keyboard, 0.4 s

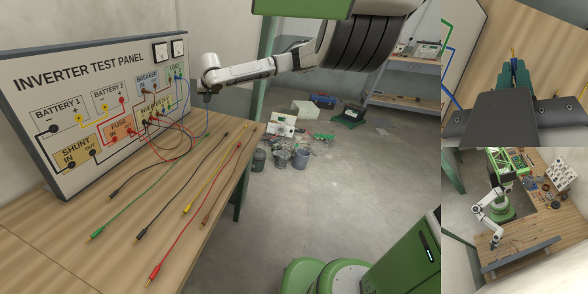R -51 366 923, -10 82 57, 98 0 18, 10. Base. Camera 518, 3 57 82, 100 -5 0

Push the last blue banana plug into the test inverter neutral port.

> a52 r24 s23 q16 x10
